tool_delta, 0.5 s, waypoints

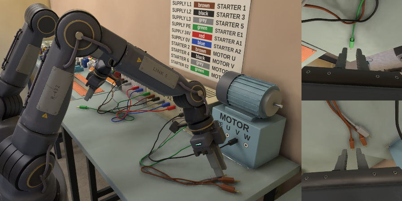R 188 461 612, 40 89 -21, 48 0 88, 21. L -285 463 1144, -50 86 12, -23 0 -97, 21. Base. Camera 526, 0 39 92, 100 0 0

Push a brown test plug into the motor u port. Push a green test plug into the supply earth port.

R503500547500494499500 L502500546500503501500 B500500500
